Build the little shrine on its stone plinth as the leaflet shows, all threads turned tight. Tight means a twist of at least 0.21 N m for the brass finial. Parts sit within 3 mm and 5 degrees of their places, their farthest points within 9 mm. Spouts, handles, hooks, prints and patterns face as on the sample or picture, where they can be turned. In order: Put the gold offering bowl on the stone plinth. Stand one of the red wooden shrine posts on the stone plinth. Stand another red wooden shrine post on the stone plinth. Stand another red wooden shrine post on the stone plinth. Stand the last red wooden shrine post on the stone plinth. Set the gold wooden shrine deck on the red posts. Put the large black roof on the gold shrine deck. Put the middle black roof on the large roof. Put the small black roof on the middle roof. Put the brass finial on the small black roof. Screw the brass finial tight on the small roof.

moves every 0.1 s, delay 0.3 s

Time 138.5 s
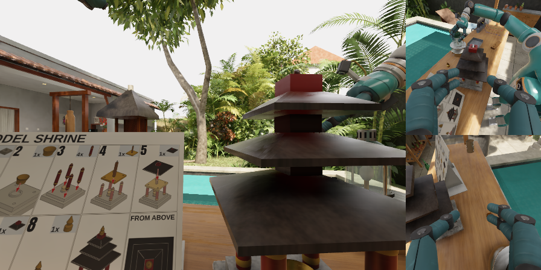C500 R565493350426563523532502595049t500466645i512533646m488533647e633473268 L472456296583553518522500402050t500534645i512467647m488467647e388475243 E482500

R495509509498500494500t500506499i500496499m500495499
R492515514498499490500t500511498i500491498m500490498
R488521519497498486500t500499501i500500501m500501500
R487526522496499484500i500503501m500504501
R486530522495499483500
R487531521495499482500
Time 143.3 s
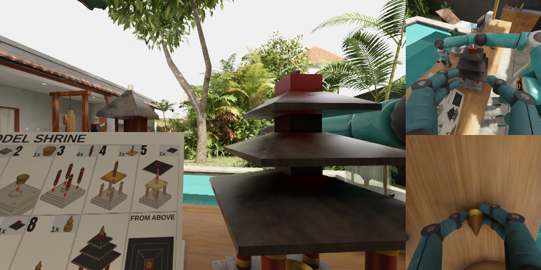C500 R549558376500600500525500597019t500483644i512517645m488520646e575493306 L472456296583553518522500402050t500534645i512467647m488467647e388475243 E482500

R500497500
R500491500
R500484500500499500500
R500474499500497500500
R499465497500494500500t500514494m500486495
R498456493499491500500t500516493i500489496m500484494
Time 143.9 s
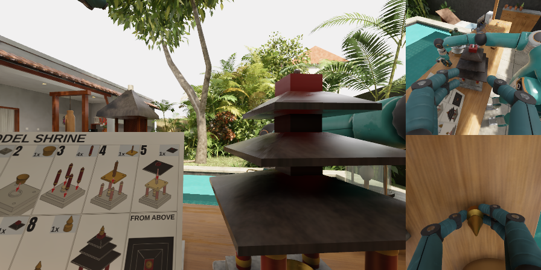C500 R549554376500600500524500597019t500482645i512517645m488520646e576491306 L472456296583553518522500402050t500534645i512467647m488467647e388475243 E482500

R497450488499488500500t500519492i500487496m500482494
R496449483500486500500i500486495
R494449479500485500500
R493451475499485500500t500519491i500487495m500482493
R492452473499486500500
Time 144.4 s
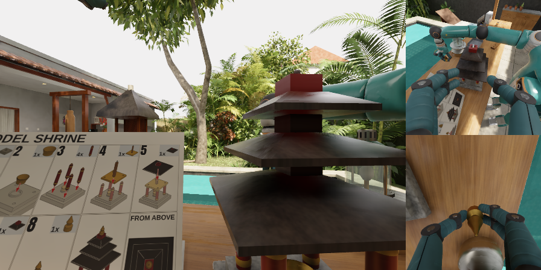C500 R548528370500600501503499600019t500482645i512517645m488520646e584480306 L472456296583553518522500402050t500534645i512467647m488467647e388475243 E482500

R492453470499485500500e515474493
R492454468499485501500e514468491
R491456466499485500500e513466489
R490457465500486500500e510467489
R490460463499485500500e508469489
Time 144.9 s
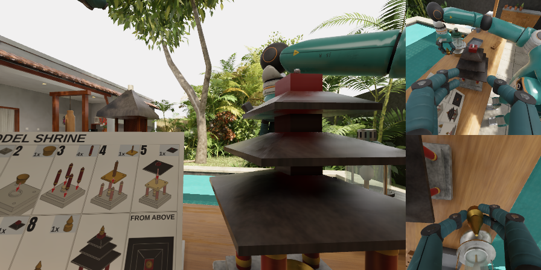C500 R544505356500600500479500598019t500483644i512517645m488520646e592467302 L472456296583553518522500402050t500534645i512467647m488467647e388475243 E482500

R490458463499485501500e507468488
R490461462499486500500e504472489
R489464460499486500500e503474489
R489464459499485500500e502474488
R489468458499485500500e500480491
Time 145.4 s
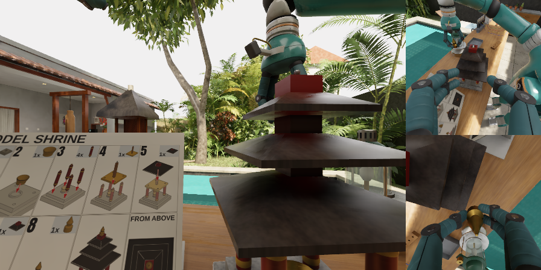C500 R538481334500600500451500587019t500483644i512517645m488520646e597450296 L472456296583553518522499402050t500534645i512467647m488467647e388476243 E482500

R489475460500486501500e500486493
R490483465499488501500
R493492475499492500500
R496498485499495500500
R498500494
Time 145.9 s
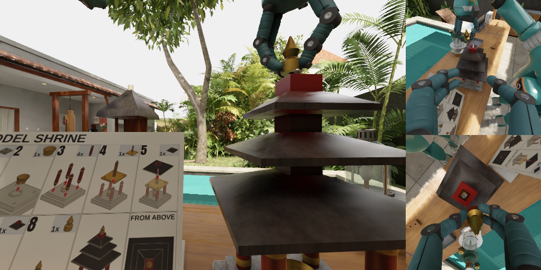C500 R533469314500600500432500573019t500483644i512517645m488520646e597440291 L472456296583553518522500402050t500534645i512467647m488467647e388475243 E482500

hold
hold
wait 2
R500500500
R500501499
R500503499
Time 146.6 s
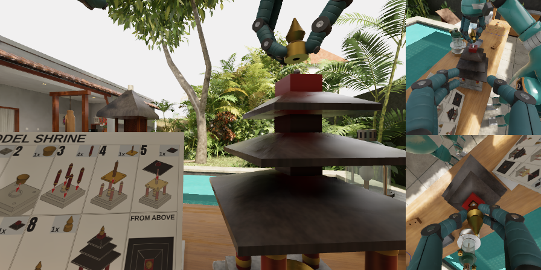C500 R531468310500600499428500570019t500483644i512517645m488520646e597440291 L472456296583553518522500402050t500534645i512467647m488467647e388475243 E482500

R499505498
R499507498
R499508498
R500507499
R500507499
R500506500
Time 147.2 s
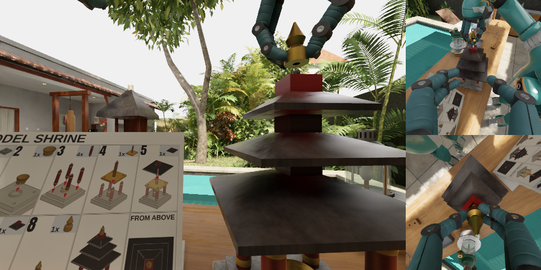C500 R531471309500600499428500570019t500483644i512517645m488520646e598441291 L472456296583553518522500402050t500534645i512467647m488467647e388475243 E482500

R500505500
hold
R500501500
hold
hold
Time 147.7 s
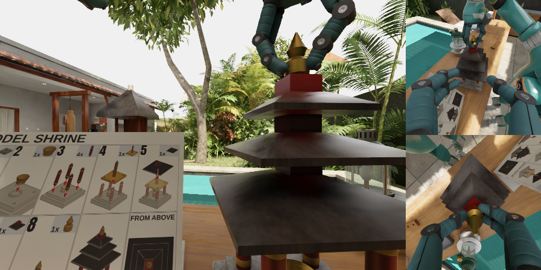C500 R531474309499600499428500570019t500482644i512516645m488520646e599442291 L472456296583553518522500402050t500534645i512467647m488467647e388475243 E482500

R500501500500512499500
R500501500500526499500
R500501500500541500500e502493495
R500501500500552500500
R500501500500558499500
R500501500500558499500e501492495
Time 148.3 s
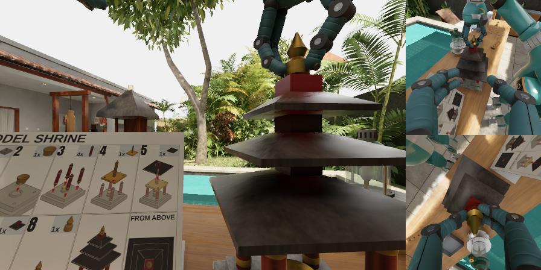C500 R531474309499600500456500590019t500482644i512516645m488520646e599441290 L472456296583553518522500402050t500534645i512467647m488467647e388475243 E482500

R499501500500558500500
R500501499500558500500
R500501499500559500500t500519492m500481493e501490493
R500501499500558500500
R500501499500558500500
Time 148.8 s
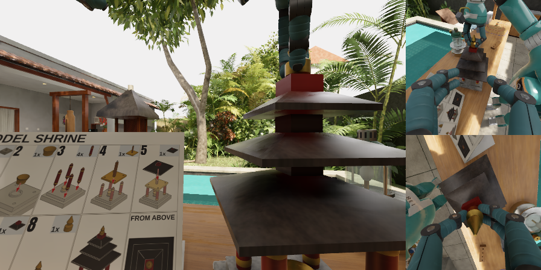C500 R530474309499600500567500575019t500482644i512516645m488520646e599437288 L472456296583553518522500402050t500534645i512467647m488467647e388475243 E482500

R499501500500559500500
R499501500500558499500e499490494
R499501500500559499500
R499501500500559500500
R500501500500559500500
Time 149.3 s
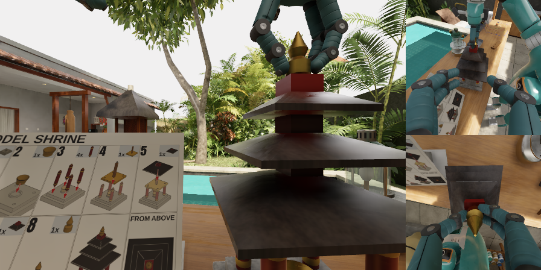C500 R530474310500600501599500487019t500482645i512516645m488520646e599432285 L472456296583553518522500402050t500534645i512467647m488467647e388476243 E482500

R500501500501558500500e499491494
R499501500501558500500
R499500499500558500500
R499501499500558500500
R500501499500558499500e498490494
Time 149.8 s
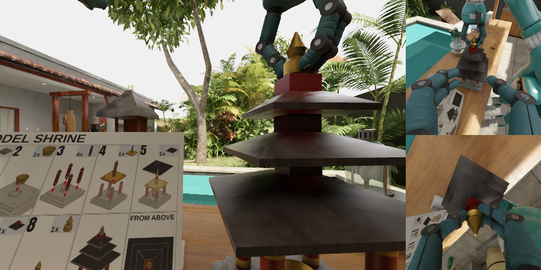C500 R531474310500600501536501407019t500482645i512516645m488520646e599428282 L472456296583553518522500402050t500534645i512467647m488467647e388475243 E482500

R500500499500558499500
R500500499501558499500
R500501500500558500500e498492493 Le499501500
R500500500500559500500
R500500500501557499500
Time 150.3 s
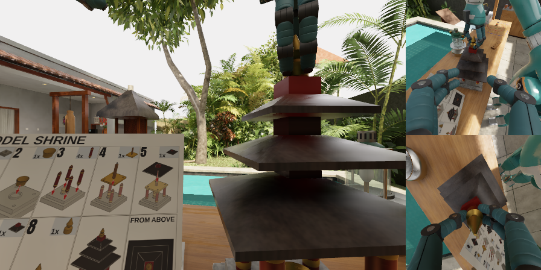C500 R531475310501600500434500424019t500482645i512516645m488519646e598425279 L472457296583553518522500402050t500534645i512467647m488467647e388476242 E482500

R500500500501546499500
R500500500500533500500
R500500500500519500500
hold
hold
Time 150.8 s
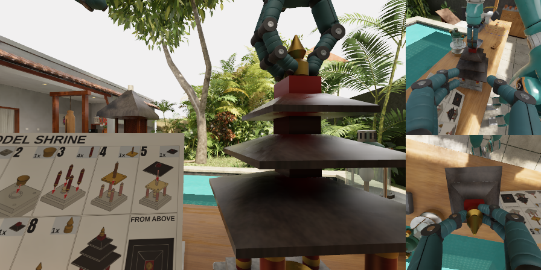C500 R531475310500600499400500504019t500482645i512516645m488519646e598421276 L472456296583553518522500402050t500534645i512467647m488467647e388476243 E482500

hold
Rt500510496i500494498m500490497
Rt500500499i500499500m500499500
Rt500499500i500501500m500501500
R500501500t500498500i500503500m500503500
Rt500497500i500504500m500504500
Rt500495500i500506500m500505500
Rt500495500m500503500
Ri500504501
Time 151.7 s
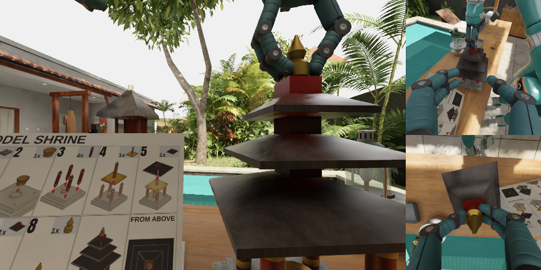C500 R531475309500600500401500510025t500479645i512519646m488522646e597421276 L472456296583553518522500402050t500534645i512467647m488467647e388475242 E482500

R500500500500493500500
R500500500500482500500i500502501e501501500
R500500501500467501500
R500500501500452501500
R500498501500443501500e503507505
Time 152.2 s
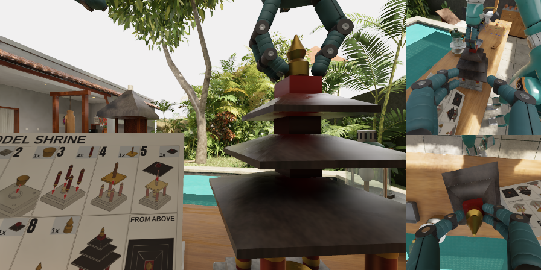C500 R531474309500600500400500498034t500474645i512525647m488525646e597420276 L472456296583553518522500402050t500534645i512467647m488467647e388475243 E482500

R500500501500440500500
R499500501500440500500
R499501501499440500500
R499500500499440500500e501507506
R499500500500440501500
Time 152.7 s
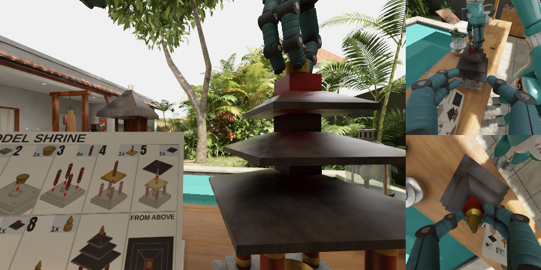C500 R531474310500600500448500414035t500474645i512525647m488525646e599425280 L472456296583553518522500402050t500534645i512467647m488467647e388475243 E482500

R499500499500439501500
R499501500499440500500e500507506
R499500500499440500500
R499500499500440500500
R500500499500440501500e501508505
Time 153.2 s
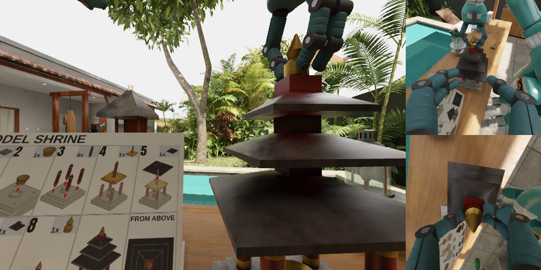C500 R530474310500600500554500416035t500474645i512525647m488525646e599429283 L472456296583553518522500402050t500534645i512467647m488467647e388475243 E482500

R500500499500440501500
R500500499499440501500e500506504
R500501500499440500500
R500500500500440500500
R500500499500441500500e500506504
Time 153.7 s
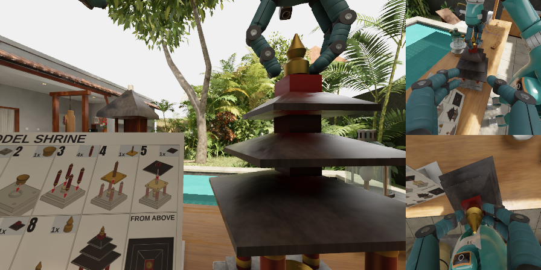C500 R530474309500600500600500500035t500474645i512525647m488525646e599433286 L472456296583553518522500402050t500534645i512467647m488467647e388475243 E482500

R501500499500440501500
R501499499499440501500
R501500500499439500500
R501500501500440500500e499506504
R501500500500447500500
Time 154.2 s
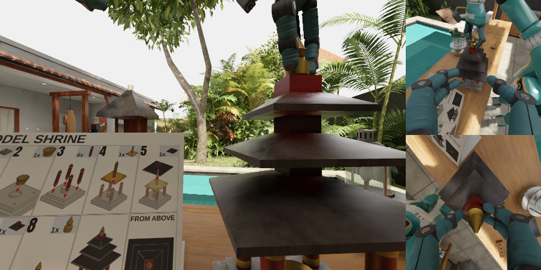C500 R531474309500600500545500589035t500474645i512525647m488525646e599438289 L472456296583553518522500402050t500534645i512467647m488467647e388475243 E482500

R501500500500458500500
R500501500499473500500t500507501i500491500m500493501
Rt500511501i500489500m500489501
R500500500500497500500t500503500i500499500m500499500
Rt500504498i500496498m500496498
